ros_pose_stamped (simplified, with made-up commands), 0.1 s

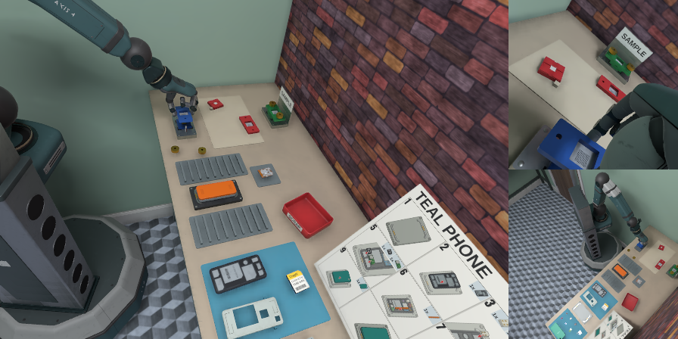R 257 -418 61, 4 0 -100, 34 -94 1, 23, tips 16 21 125, 16 73 125, 6 45 63. Base. Camera -521 -572 665, 68 -9 -72, 3 -99 15
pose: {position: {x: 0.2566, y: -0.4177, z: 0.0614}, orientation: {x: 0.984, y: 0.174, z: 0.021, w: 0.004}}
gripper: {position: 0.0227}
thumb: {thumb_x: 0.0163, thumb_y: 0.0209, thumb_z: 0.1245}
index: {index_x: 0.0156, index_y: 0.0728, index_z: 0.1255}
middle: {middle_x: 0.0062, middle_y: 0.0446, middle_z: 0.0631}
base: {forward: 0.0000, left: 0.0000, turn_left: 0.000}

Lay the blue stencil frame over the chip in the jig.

pose: {position: {x: 0.2565, y: -0.4175, z: 0.0603}, orientation: {x: 0.984, y: 0.178, z: 0.020, w: -0.001}}
gripper: {position: 0.0077}
thumb: {thumb_x: 0.0173, thumb_y: 0.0330, thumb_z: 0.1224}
index: {index_x: 0.0164, index_y: 0.0607, index_z: 0.1233}
